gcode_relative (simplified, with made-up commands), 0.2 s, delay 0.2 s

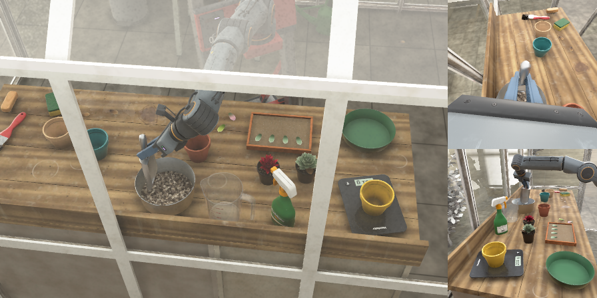R 599 -618 194, -41 -57 -71, -71 69 -15, 17. Camera 1729 -769 1522, -60 22 -77, 38 92 -4

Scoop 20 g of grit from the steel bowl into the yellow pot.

G91 G1 X8.4 Y14.3 Z-11.6 A0.2 B0.1 C0.0 S0.0
